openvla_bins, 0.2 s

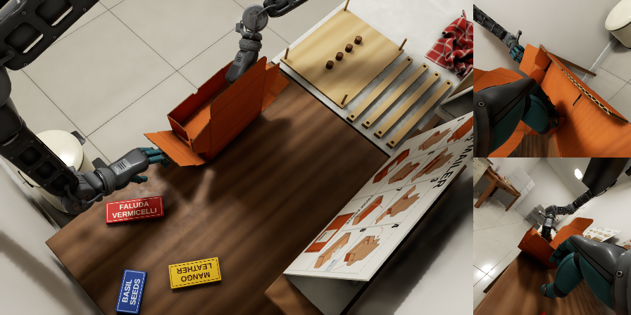R -220 29 1076, 39 21 90, 64 -76 -10, 50, tips 15 14 124, 21 79 126, 4 80 125, -13 80 121. L 24 -186 1249, 28 72 63, 70 -60 38, 0, tips 15 -33 123, 21 -44 124, 3 -45 123, -12 -46 122. Base. Camera 1079, 5 -43 -90

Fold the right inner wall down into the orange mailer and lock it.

138 120 127 128 126 122 134 128 128 128 128 128 128 128 128 128 128 128 128 128 128 128 128 128 128 0 128 128 128 128 128 128 128 128 128 128 128 128 128 128 128
